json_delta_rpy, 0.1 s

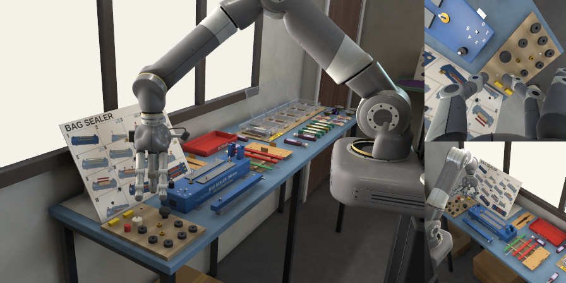R 643 92 96, -2 6 -100, -37 93 6, 28, tips 0 -26 176, 30 123 158, 0 25 178, -30 123 158. Base. Camera 196 1032 595, 27 -90 -34, -96 -29 3

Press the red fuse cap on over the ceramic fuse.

{"arm": {"position": {"x": 5.2, "y": 24.2, "z": -9.0}, "rotation": {"roll": -0.4, "pitch": 0.0, "yaw": 4.5}}}
